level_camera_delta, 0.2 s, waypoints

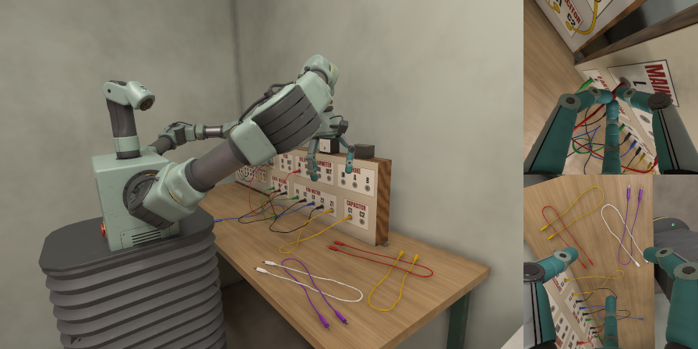R 156 179 736, 6 100 -2, -98 7 18, 95, tips 0 -56 147, 48 28 146, -48 28 146. L 4 299 1440, 54 77 33, 65 -64 41, 6, tips 0 17 147, 8 -2 142, -8 -2 142. Base. Camera 1330, -1 24 97, 100 6 0

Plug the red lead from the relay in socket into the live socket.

R501500500500500500501t500499500i500500500m500501500 L510497507501500500498t500500500i486505491m514504491 B500500500
